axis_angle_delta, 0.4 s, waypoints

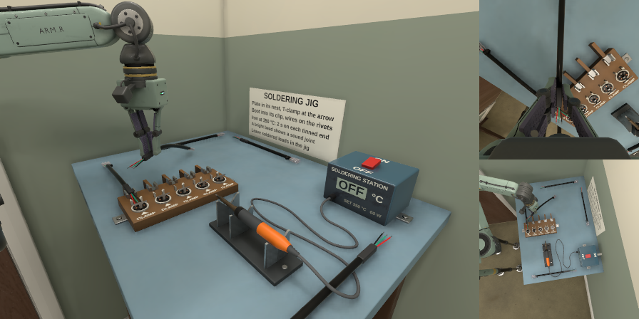R 535 184 95, 0 0 -100, 60 -80 0, 10. Base. Camera 325 -343 283, 62 68 -38, 74 -68 0

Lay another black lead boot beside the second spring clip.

position: -1.2 -0.7 0.4; rotation: 0.00 -0.01 1.00 17.6; gripper: 0.0
base: 0.0 0.0 0.0
